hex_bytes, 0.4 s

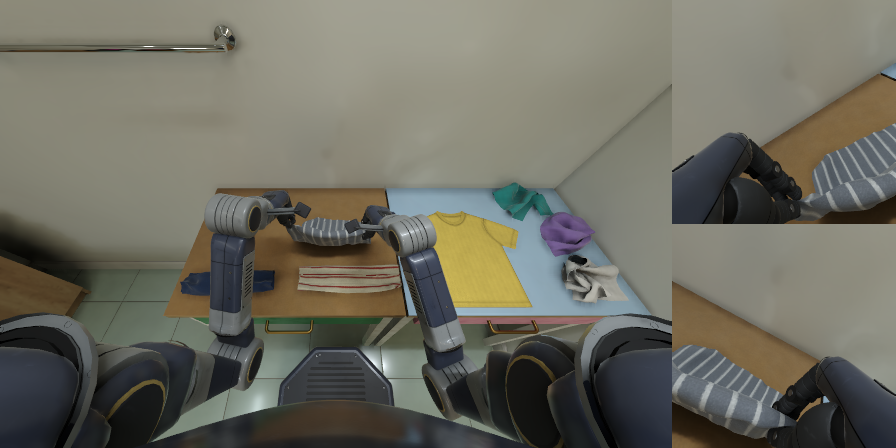R 83 538 353, -20 98 9, 2 -8 100, 0, tips 15 36 125, 25 48 125, 8 49 126, -10 43 56, -22 41 51. L -125 483 353, 12 99 8, 1 8 -100, 0, tips 15 -38 126, 24 -50 126, 6 -50 126, -10 -43 56, -22 -42 51. Base. Head 0 54. Camera 1448, 0 81 58, 100 0 0

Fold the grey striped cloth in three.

7E67CE7FE800800800FFF80080080080080080080080080080080080080080080081A8317FA800800800FFF800800800800800800800800800800800800800800800800800800800800
